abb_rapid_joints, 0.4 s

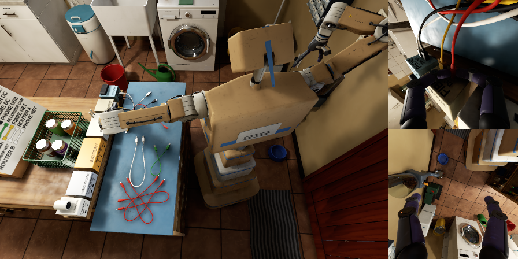R joints 10 131 7 129 -73 42 45, 227 -439 265, 0 0 -100, 0 100 0, 126, tips 0 -74 146, 0 74 147. L joints 22 100 -74 85 8 14 81, 349 672 47, 70 1 -71, -69 24 -68, 8, tips 0 13 130, 0 -12 131. Torso joints 568. Base. Camera -453 344 1077, 47 -9 -88, -24 -97 -3
T_ROB_R: MoveAbsJ [10.4,131.2,6.7,129.3,-73.3,41.7,44.5], vmax, fine, tool0;
T_ROB_R: g_MoveTo 126.1;
T_ROB_R: Set_thumb [0.0,-74.4,146.1];
T_ROB_R: Set_index [0.0,73.6,146.7];
T_ROB_L: MoveAbsJ [21.6,100.2,-74.2,84.6,8.4,14.2,80.9], vmax, fine, tool0;
T_ROB_L: g_MoveTo 7.8;
T_ROB_L: Set_thumb [0.0,12.7,129.9];
T_ROB_L: Set_index [0.0,-11.7,130.7];
Set_torso [567.6];
Set_base [0.0,0.0,0.0];

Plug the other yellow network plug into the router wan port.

T_ROB_R: MoveAbsJ [10.5,131.1,6.6,129.3,-73.4,41.7,44.4], vmax, fine, tool0;
T_ROB_L: MoveAbsJ [19.8,107.6,-66.6,93.4,-4.4,10.9,80.5], vmax, fine, tool0;
T_ROB_L: g_MoveTo 20.1;
T_ROB_L: Set_thumb [0.0,18.7,129.9];
T_ROB_L: Set_index [0.0,-17.7,129.7];
